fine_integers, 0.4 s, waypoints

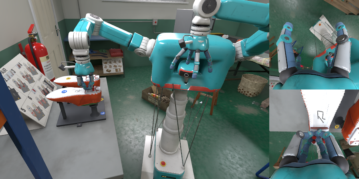R 361 -504 196, 0 0 -100, -93 35 0, 4, tips 0 -8 122, 8 0 122, 0 9 123, -9 0 122. L 351 -56 326, 0 0 -100, 0 -100 0, 126, tips 0 73 123, 73 0 123, 0 -73 123, -73 0 123. Base. Camera 911 -198 535, -85 -12 -51, -16 99 2
36072,-50399,19571,17819,-25825,24,367,0,-810,12195,824,0,12236,0,897,12273,-884,0,12206,35066,-5580,32623,31415,-1,-22,12610,0,7273,12312,7278,0,12309,0,-7278,12309,-7280,0,12308,0,0,0

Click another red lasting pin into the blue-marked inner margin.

36052,-50465,19228,17816,-25830,25,0,0,1746,10113,-2720,0,8665,-100,-2804,8575,2617,0,8859,35063,-5566,32621,31414,-1,-11,12610,0,7273,12311,7278,0,12309,0,-7278,12309,-7280,0,12308,3,0,1
